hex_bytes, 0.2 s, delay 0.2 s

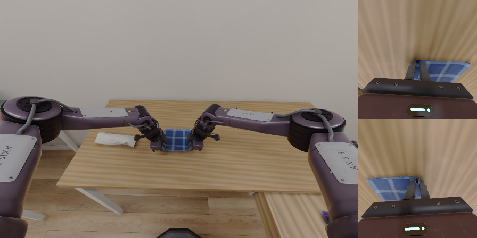R 65 643 412, -26 96 7, -1 7 -100, 13. L -84 644 407, 26 96 6, 1 -7 100, 12. Base. Head 0 45. Camera 1481, 0 71 70, 100 0 0

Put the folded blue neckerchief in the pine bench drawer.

8008008007F97FD7F7EFC800800800800800800F17800800800800800
